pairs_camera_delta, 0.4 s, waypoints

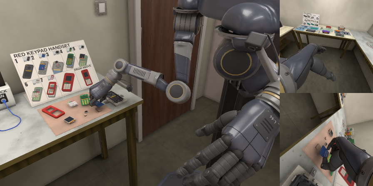R -221 54 1033, -36 61 71, -65 38 -66, 17, tips 17 24 107, 17 68 108, 6 44 71, -10 40 63, -21 39 57. L 96 103 354, -62 50 60, 44 -40 80, 96, tips 15 12 123, 21 -106 124, 4 -106 125, -13 -107 122, -28 -104 102. Base. Camera 1401, -1 -87 -49

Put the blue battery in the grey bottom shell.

R: position x=+59 y=-42 z=+43 rotation rx=+0.2 ry=+5.5 rz=+3.2 grip=-4 thumb thumb_x=+0 thumb_y=+3 thumb_z=-1 index index_x=+1 index_y=-5 index_z=-2 middle middle_x=+0 middle_y=+0 middle_z=-4 ring ring_x=+0 ring_y=+1 ring_z=-2 little little_x=+0 little_y=+1 little_z=-2 | L: position x=+0 y=+0 z=+0 | base forward=+0 left=+0 turn_left=+0.0
